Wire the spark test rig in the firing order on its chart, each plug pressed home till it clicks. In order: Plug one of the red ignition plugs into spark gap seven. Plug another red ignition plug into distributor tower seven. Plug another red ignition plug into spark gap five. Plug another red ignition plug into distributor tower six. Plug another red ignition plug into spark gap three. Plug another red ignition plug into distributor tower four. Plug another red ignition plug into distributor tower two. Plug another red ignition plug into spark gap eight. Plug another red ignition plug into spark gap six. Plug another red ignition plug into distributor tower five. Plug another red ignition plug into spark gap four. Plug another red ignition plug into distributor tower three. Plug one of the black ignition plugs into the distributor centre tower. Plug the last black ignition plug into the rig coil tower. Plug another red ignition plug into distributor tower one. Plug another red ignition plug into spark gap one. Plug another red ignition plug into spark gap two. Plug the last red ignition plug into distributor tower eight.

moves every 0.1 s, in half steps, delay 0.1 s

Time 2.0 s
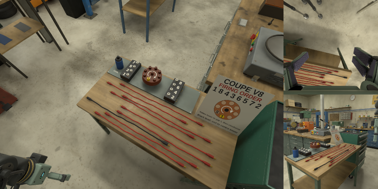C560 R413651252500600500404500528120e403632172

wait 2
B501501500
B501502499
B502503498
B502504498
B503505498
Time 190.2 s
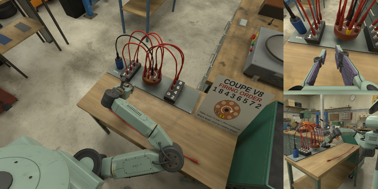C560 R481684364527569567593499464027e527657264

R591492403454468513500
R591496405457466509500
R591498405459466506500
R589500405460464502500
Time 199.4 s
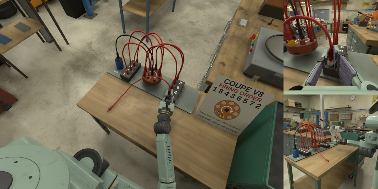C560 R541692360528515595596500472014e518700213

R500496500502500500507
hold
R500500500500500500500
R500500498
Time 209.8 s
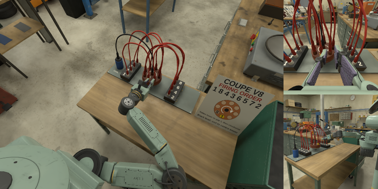C560 R508671366548537579585500448021e529667245

R466450446470500517500
R479470468481500510500
R491488487491500505500
R496496498
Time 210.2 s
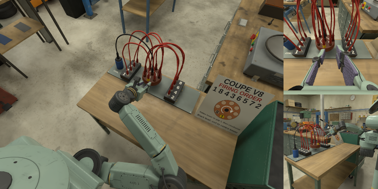C560 R501662356543556571585500448037e525654241

hold
hold
hold
hold
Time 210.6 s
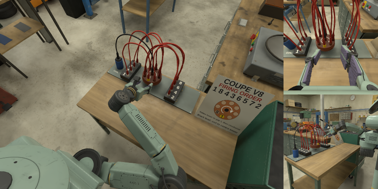C560 R501662356543556570585500448060e525653242

hold
hold
hold
hold
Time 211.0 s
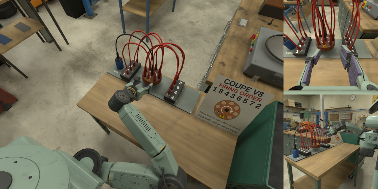C560 R501662356543556570585500448060e525653242

hold
hold
hold
hold
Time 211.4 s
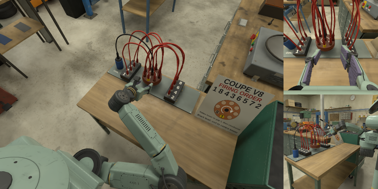C560 R501662356543556570585500448060e525653242

done
